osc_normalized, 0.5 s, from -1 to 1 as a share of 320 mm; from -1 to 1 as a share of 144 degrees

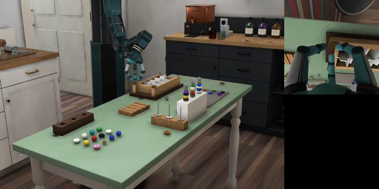R 457 104 104, 1 0 -100, -31 95 -1, 29, tips 0 -25 151, 19 11 150, -19 11 150. Base. Camera 2440 -278 644, -93 20 -30, 21 98 -2

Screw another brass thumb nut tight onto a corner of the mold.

[0.019, 0.000, 0.061, 0.002, -0.007, 0.006, 0.47, 0.000, -0.008, 0.003, 0.010, 0.007, 0.006, -0.013, 0.009, 0.002, 0.000, 0.000, 0.000]
